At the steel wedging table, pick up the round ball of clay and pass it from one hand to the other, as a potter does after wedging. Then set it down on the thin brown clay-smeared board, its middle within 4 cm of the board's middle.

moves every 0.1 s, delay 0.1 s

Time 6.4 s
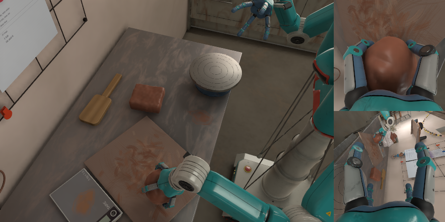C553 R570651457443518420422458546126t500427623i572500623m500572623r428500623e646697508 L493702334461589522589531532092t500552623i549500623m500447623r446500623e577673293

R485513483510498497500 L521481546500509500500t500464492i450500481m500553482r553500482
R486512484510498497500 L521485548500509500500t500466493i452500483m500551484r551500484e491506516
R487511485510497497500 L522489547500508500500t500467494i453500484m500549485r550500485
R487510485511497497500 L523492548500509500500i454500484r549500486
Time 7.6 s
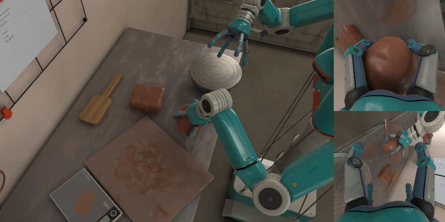C553 R551668437458560432412455516126t500427623i572500623m500572623r428500623e621682506 L518704395471590534595531497093t500553622i549500623m500447623r446500623e568682318

R492507489508498498500 L512514524500505500500t500466494i453500484m500550485
R493506491507498498500 L509515517501503500500
R494505492506498498500 L507514511
R497503493504499499500 L506511506500501501500
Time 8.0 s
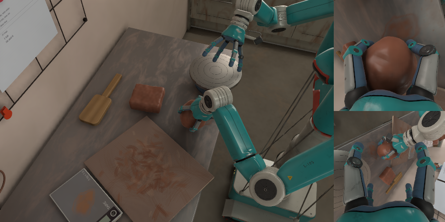C553 R546672433462569438410457507126t500427623i572500623m500572623r428500623e615677502 L522712405474590536595531492093t500553623i549500623m500447623r446500623e568685325

R498502495503500500500 L504507502i452500483m500550484
R500501497502500500500 L503503500t500465493r551500484e505505502
R501499498 Lm500551484e504504502
hold
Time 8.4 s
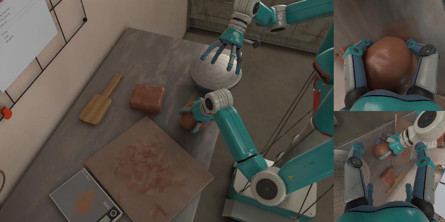C553 R545674431463572441410457505126t500427623i572500623m500572623r428500623e612675501 L523716406473589536594532492093t500553622i549500623m500446623r446500623e570687326

L502499500
hold
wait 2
R502497500
hold
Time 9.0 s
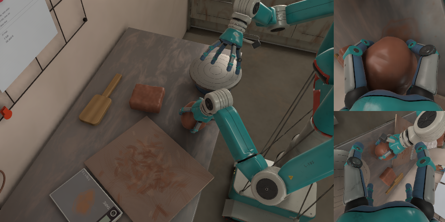C553 R545674431463572441410457505126t500427623i572500623m500572623r428500623e612675501 L523716406473589536594532491093t500553622i549500623m500446623r446500623e571688326

hold
hold
hold
hold
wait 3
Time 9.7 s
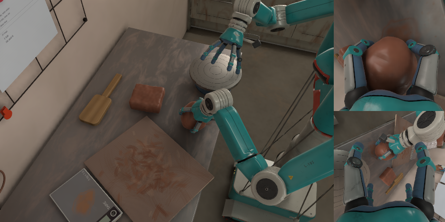C553 R545673431463572441410457505126t500427623i572500623m500572623r428500623e612675501 L523716406473589536594532491093t500553622i549500623m500446623r446500623e571688326

hold
hold
hold
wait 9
L502501500t500468495i455500486m500548487r549500487
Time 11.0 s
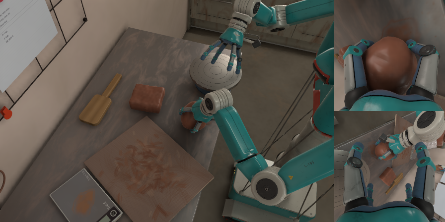C553 R545673431463572441410457505126t500427623i572500623m500572623r428500623e612675501 L523716406473589536594532491093t500553622i549500623m500446623r446500623e571688326

Lt500484502i474500499m500529499r530500499
L502500499t500508504i506500504m500497504r498500504
L501499499t500517501i522500500m500483500r483500500
Lt500516499i523500497m500482498r483500498
L501500500t500514497i519500496m500482496r485500497
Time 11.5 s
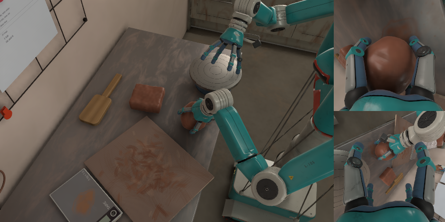C553 R545673431463572441410457505126t500427623i572500623m500572623r428500623e612675501 L523716406473589536594532491115t500564625i562500626m500436625r436500625e570688326

L501498499t500506498i507500498m500488496r494500498
L501497499i501500500r499500500
L501497499t500499500i498500500m500499499
L501496498i498500500m500504501r501500500
